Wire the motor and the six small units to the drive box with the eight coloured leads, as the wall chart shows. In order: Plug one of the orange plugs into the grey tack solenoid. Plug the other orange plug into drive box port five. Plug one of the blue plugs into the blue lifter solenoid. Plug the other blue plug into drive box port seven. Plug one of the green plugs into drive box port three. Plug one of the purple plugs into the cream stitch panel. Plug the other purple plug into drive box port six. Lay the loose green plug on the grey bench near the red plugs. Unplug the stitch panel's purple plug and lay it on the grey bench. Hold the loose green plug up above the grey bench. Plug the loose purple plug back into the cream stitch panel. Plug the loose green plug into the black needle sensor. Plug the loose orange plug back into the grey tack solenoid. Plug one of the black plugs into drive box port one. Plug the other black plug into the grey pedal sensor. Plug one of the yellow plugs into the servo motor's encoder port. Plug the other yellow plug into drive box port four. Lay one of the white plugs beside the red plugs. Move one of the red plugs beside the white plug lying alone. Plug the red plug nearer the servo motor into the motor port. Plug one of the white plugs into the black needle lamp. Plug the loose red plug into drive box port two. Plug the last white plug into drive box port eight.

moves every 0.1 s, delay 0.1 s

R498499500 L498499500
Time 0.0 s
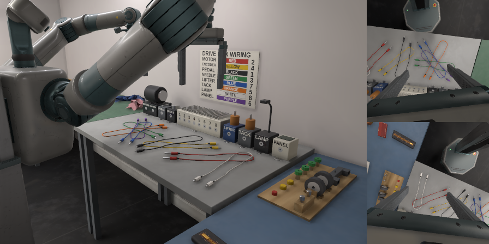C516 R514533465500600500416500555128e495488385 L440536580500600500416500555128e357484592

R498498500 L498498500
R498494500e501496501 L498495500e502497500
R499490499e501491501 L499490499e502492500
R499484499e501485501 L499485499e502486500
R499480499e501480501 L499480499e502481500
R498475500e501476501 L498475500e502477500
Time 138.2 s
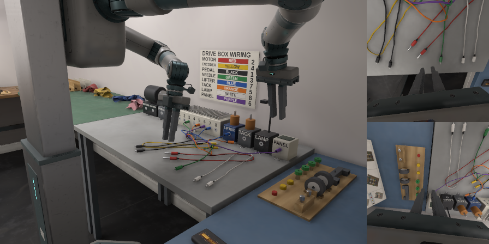C516 R582563476518597514437500578023e551469385 L484589498486597482576499435022e467510586

R513555544501497499500e530515559 L459487566
R513554543501497499500e526518558 L459487565
R512548539501497499500 L459487566
R510541533 L459487566
R507530525500498499500 L459487566e441475552
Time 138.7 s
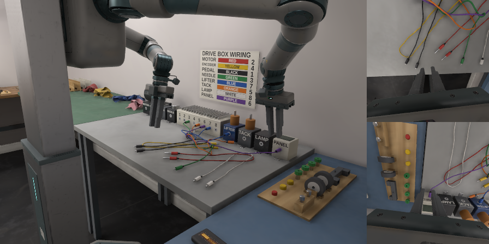C516 R588585493517597515434500575023e563475408 L467584524486597482576499435022e450503612

R504520518 L460487563e439473548
R502511510 L464488557e442473540
L469490548e447478532
L476492537e459483522
L483495526e471487515
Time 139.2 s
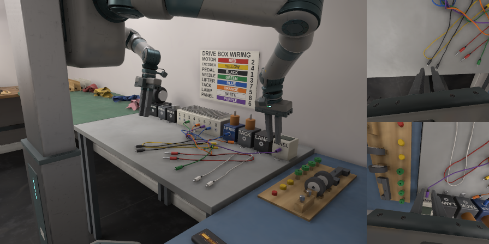C516 R590593499518597515433500574023e566480418 L453579548486597482576499435022e425493631

L490497515e484492508
hold
hold
hold
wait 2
R502504504
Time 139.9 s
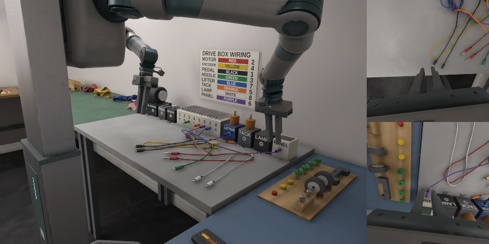C516 R590593499518597516433500574023e566480418 L450579553485597482576500435022e417490635

R506510508
R511518513
R513522515
R512522514
R509520511
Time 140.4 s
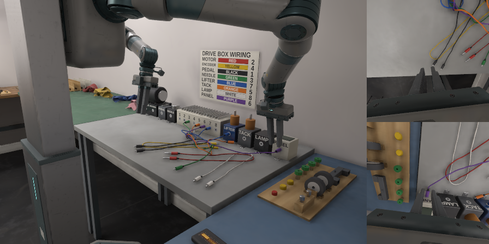C516 R593598502517597515433500574023e566483423 L450579553485597482576500435022e417490635

R507515507
R504511505
R503507503
R501504503500500500500
hold
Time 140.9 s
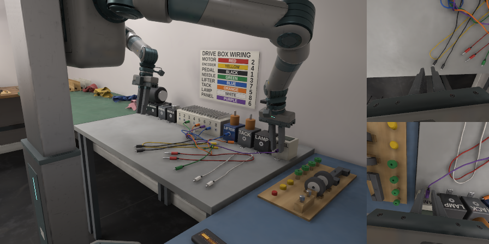C516 R596605505517597515433500574023e567487429 L450579553485597482576500435022e417490635

hold
hold
R499499500500500500477
hold
R498499501
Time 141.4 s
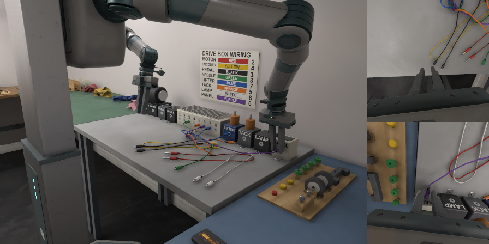C516 R597605506517597515433500574014e567488430 L450579553485597482576500435022e417490635

hold
hold
hold
hold
R497499500
R495499498501500500500
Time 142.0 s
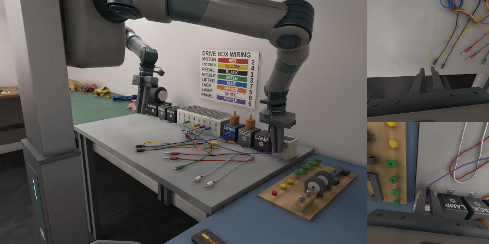C516 R597605506517597515433500575013e567488430 L450579553485597482576500435022e417490635

R493499497501500499500
R492499495
R490499494
R489498493500499500500
R488498493
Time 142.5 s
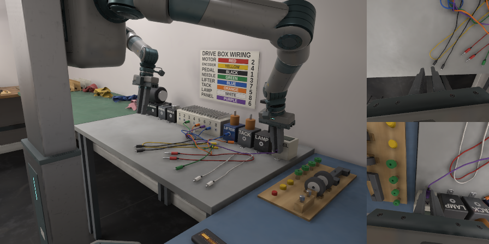C516 R596605505519597516434500575013e567488428 L450579553485597482576500435022e417490635

R489498493501499500500
R492499495
R494500495
hold
hold
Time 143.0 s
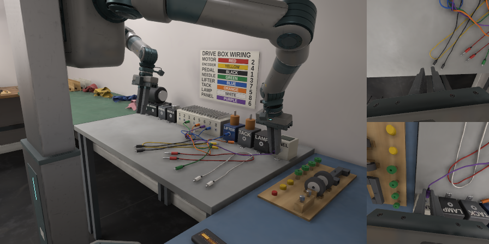C516 R593605502519597517433500574013e566488425 L450579553485597482576500435022e417490635

R498498499
hold
hold
hold
R491493493499509501500
R483486486498520502500
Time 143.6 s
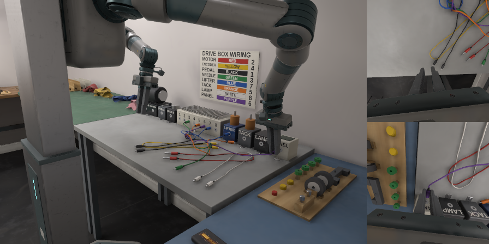C516 R592605502519597517433500574013e566488424 L450579553485597482576500435022e417490635

R473476477499533502500
R467468472499544501500e496492479
R463461467500553501500e496489479
R461458466500559501500
R458461464500563501500
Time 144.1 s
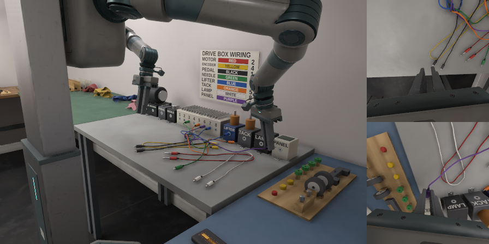C516 R583596493522597507473499596013e564485417 L450579553485597482576500435022e417490635

R454467463499564501500
R450474461499564500500
R448480459499564500500e495501487
R446484459500564500500e494499483
R444486460500565501500
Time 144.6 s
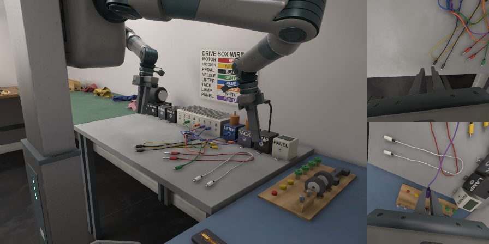C516 R565583478519597488559499581013e562484409 L450579553485597482576500435022e417490635

R440488464500565501500
R434490470499564501500
R427493481499561501500
R422496491500557501500
R420499501500554501500e501516510
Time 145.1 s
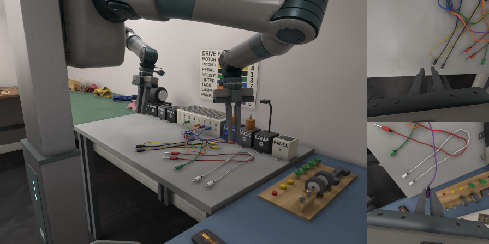C516 R540579464502598478600499504013e559485401 L450579553485597482576500435022e417490635

R419501510500550501500
R422504521500545501500
R426508531500539501500
R431514539500534501500e505547557
R434520543501530501500
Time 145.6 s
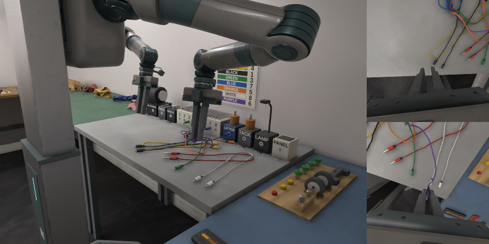C516 R508580469488598482579499439013e560496411 L450579553485597482576500435022e417489635

R439530542501526501500
R446539539501522501500
R455543533501517500500
R464541527501513500500e480543531
R474532520501509500500 L499499499
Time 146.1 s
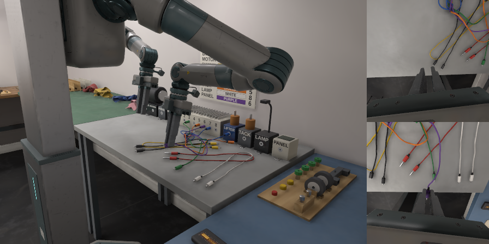C516 R485593485481597488553500415013e556519433 L450579553485597482576500435022e417489635

R482522514501506500500
R490512507
hold
hold
R499500500
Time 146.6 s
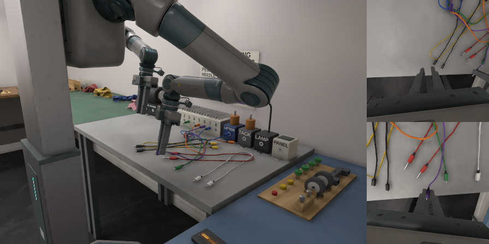C516 R478602491480598490545500411013e551528439 L450579553485597482576499435022e417490635

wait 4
R500500500
hold
hold
hold
R497505501
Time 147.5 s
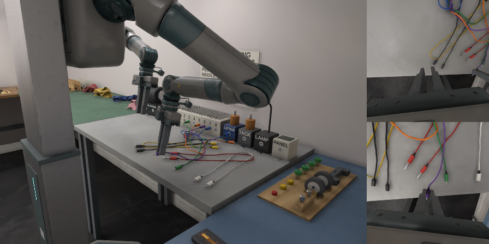C516 R478602491480598490545500411013e551528439 L450579553485597482576499435022e417489635

R494511502
R491520503
R491524503
R493523502
R496519501
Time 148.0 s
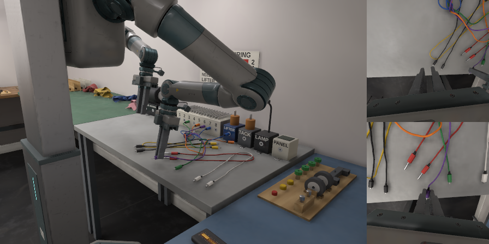C516 R476608492480597490545500411013e549531440 L450579553485597482576499435022e417490635

R498513500
R499508500
hold
R499501499500500500510
Re502498503
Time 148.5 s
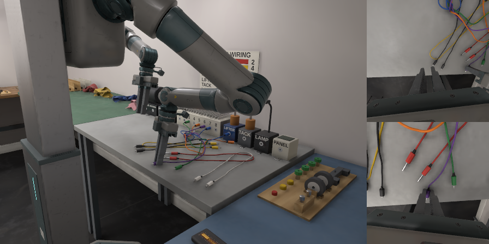C516 R475613492480598490545500411013e547534440 L450579553485597482576499435022e417489635

hold
hold
hold
hold
R500497500
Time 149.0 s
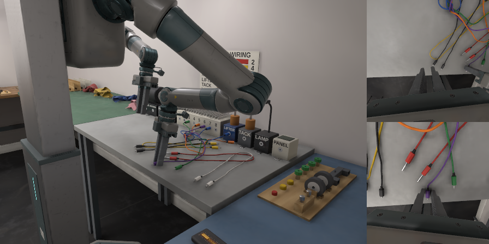C516 R475614492480597490545500411023e547534440 L450579553485597482576499435022e417490635

R500488500
R500475499 L500500498
R503458497 L505502491
R509447493500499500500e518474499 L511504481501501500500
R526449483500497500500e524460482 L520507468501502500500
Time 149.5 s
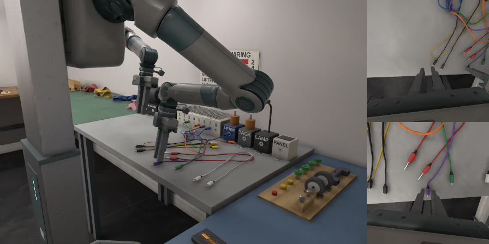C516 R475607492480597490545500411023e549531440 L450579553485597482576499435022e418490634

R543457471500495500500e525449461 L527510458501503500500
R557468462499493500500e523442442 L533512449500504500500
R563475458499492500500e517439433 L537513443500504500500
R565479457499492500500e509439430 L538513440500505500500
R566480458500492500500e500441431 L538514440500505499500
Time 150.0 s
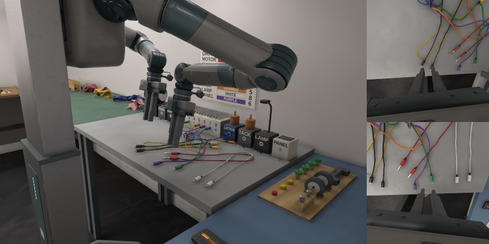C516 R495590480481598489553500415023e559507418 L463584534484597484573501431022e444499618

R566480460500492500500e494445434 L538514440500505499500
R568481461500491500500e489449440 L538514440499504499500
R569482464500491500500 L538514440499504499500
R571483467500490499500 L538514440499504499500
R572484469500490499500 L538515441500504499500
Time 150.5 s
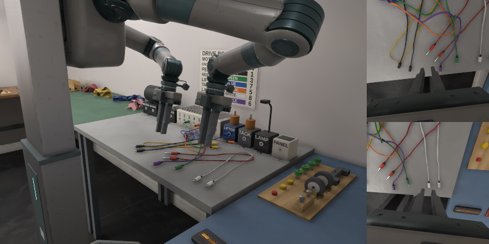C516 R521583465482597487561501421023e556489397 L478589512482597485568501427022e461505599

R573484469499489499500 L537515442500504498500
R573484469499489499500 L534515448500503498500
R571484470499489499500 L528514456
R564485473500490499500 L521511468500501499500
R554487478500492500500 L514508478
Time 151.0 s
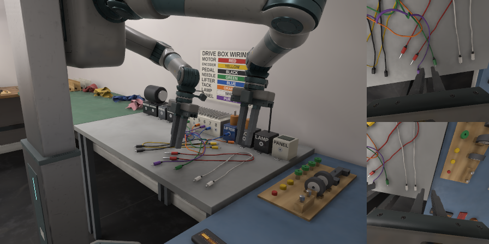C516 R554576451485598484573500432023e550478384 L494596487482597486564501423022e474512572

R541490483500494499500 L507504488
R528493489500495499500 L502502494
R515496493
hold
hold
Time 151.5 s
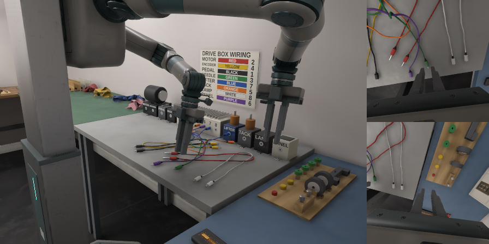C516 R568573446486598483578501438023e549477383 L497598483482597486564501423022e475513568

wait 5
R498498501
hold
hold
hold
L498508501500496500500
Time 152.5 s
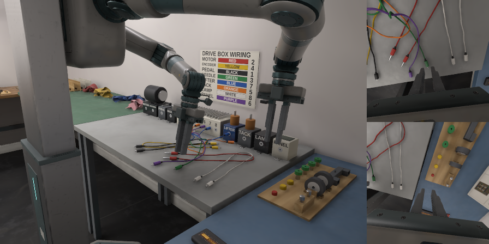C516 R569573445487598483579500438023e549477383 L497598483483597486564500423022e475513568

L497517502500492500500
L496528503500489500500
L496532503500489499500e490519500
L496531502e491517498
L498526501500496499500e494513496
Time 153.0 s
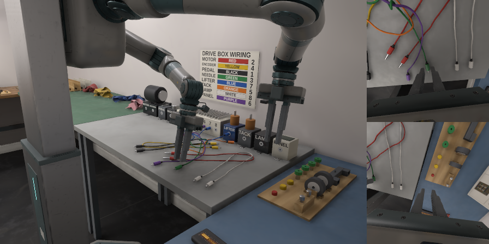C516 R569573445487598483579500438023e549477383 L496607484484597484572500431022e472518568

L498519500
L499512500
L499506500
hold
L499500500
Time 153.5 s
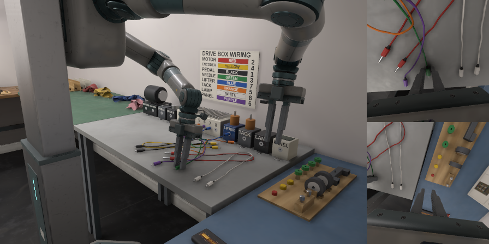C516 R569573445487598483579500438023e549477383 L496614484485598484574500432022e470522567

hold
L499499500500500500478
hold
hold
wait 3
L500488501499496500500
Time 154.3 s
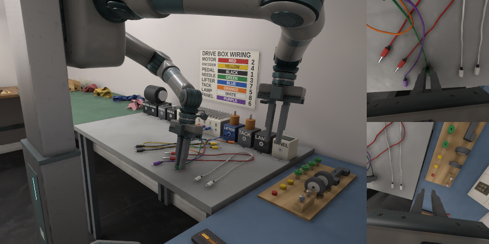C516 R569573445487598483579500438023e549477383 L496614484485597484574500432013e470522567

R497499501 L501474503499493500500
R488501506499501500500 L503456507499490500500
R477505511499502500500 L505442510499491501500
R463509519499504500500e507505510 L506432517499497501500
R451512524500505500500e508507513 L504427523499505501500
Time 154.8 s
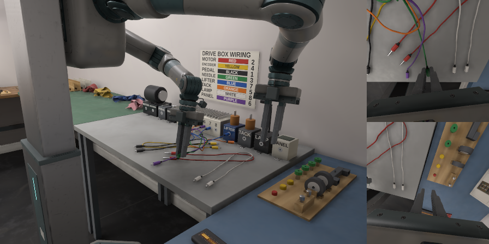C516 R563575448486597482577500437023e550478384 L498597487487597481580499440013e471514575

R440514530500506500500 L497431534500516501500
R433516532500506500500 L487440545500525501500
R430517534500506500500 L473459555500533501500
R429517535501507500500 L461477563500537501500
R429517536501507501500e515529538 L454492567500540501500
